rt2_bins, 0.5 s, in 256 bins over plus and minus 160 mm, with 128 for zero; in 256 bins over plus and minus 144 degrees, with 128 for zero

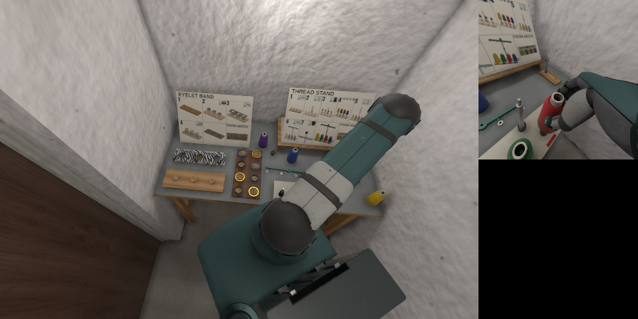R 199 -370 180, 42 -11 -90, -24 -97 0, 39, tips 15 19 124, 21 73 125, 4 73 125. Base. Camera 1 143 1073, 46 -23 -86, -44 -90 0

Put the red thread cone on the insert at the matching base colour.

0 129 128 99 128 128 128 190 128 128 128 128 128 128 128 128 128 128 128 128
